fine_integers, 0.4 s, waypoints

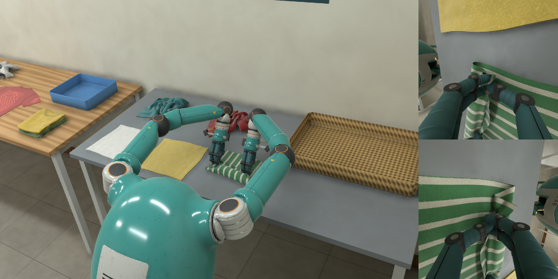R 528 -64 27, -50 1 -87, -87 -1 50, 0, tips 0 1 141, 12 1 143, -12 4 145. L 538 93 24, -50 -1 -87, 87 1 -50, 0, tips 0 4 142, 12 -5 144, -12 -8 145. Base. Camera -703 -715 1153, 69 46 -56, 50 -86 -10
52778,-6370,2713,19348,-19292,-5306,0,0,56,14098,1151,73,14341,-1151,360,14525,53799,9344,2366,-19201,-19410,5185,0,0,411,14176,1151,-467,14413,-1152,-755,14468,0,0,0

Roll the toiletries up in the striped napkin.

53239,-6384,2753,19552,-19457,-5131,1595,0,-1730,14558,1151,1326,14671,-1151,1527,14659,54164,9229,2577,-19367,-19564,4933,1156,0,1598,14517,1151,-1499,14649,-1152,-1480,14598,4,18,0
